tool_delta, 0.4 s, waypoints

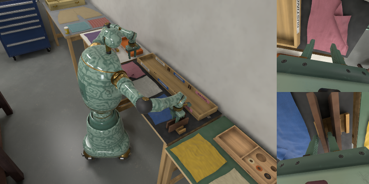R 267 1097 893, 0 100 -1, 49 -1 -87, 28. L -50 1002 1557, 0 100 0, -86 0 -52, 46. Base. Camera 1155, 0 68 73, 100 -1 0

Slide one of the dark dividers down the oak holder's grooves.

R501500500500500499472 L500500500500500500500 B500500500
